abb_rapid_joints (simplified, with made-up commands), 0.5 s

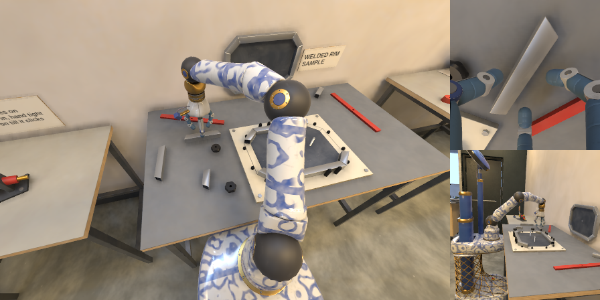R joints -155 -43 -119 79 -37 79 38, 566 104 53, 0 0 -100, 100 -2 0, 56, tips 0 -36 147, 30 18 146, -31 18 146. Torso joints 393. Base. Camera 15 133 562, 62 -15 -77, -24 -97 0
MoveAbsJ [-155.2,-43.2,-118.5,79.4,-37.4,79.2,37.8], v10, fine, tool0;
g_MoveTo 55.7;
Set_thumb [0.0,-36.3,146.6];
Set_index [30.5,17.7,146.5];
Set_middle [-31.2,17.9,146.5];
Set_torso [392.8];
Set_base [0.0,0.0,0.0];

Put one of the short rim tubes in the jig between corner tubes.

MoveAbsJ [-154.3,-44.2,-118.3,82.2,-38.7,76.5,38.8], v30, fine, tool0;
g_MoveTo 34.2;
Set_thumb [0.0,-24.3,146.6];
Set_index [20.7,11.6,146.5];
Set_middle [-20.9,12.2,146.4];
Set_torso [391.9];
